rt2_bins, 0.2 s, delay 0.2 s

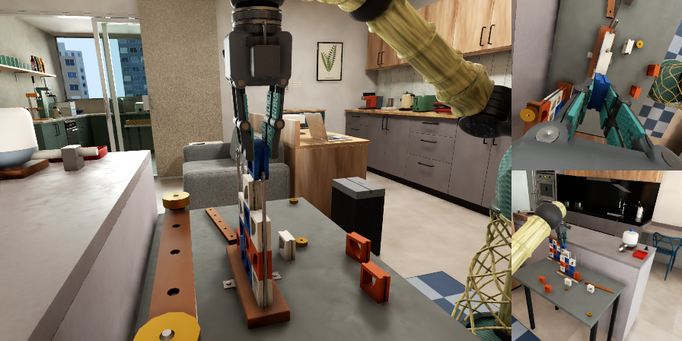R 907 -237 286, -4 -9 -99, -93 36 1, 22. Base. Camera 1145 106 350, -55 -80 -24, -82 57 -3

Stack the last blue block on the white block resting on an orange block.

0 128 128 124 137 125 128 226 128 128 128
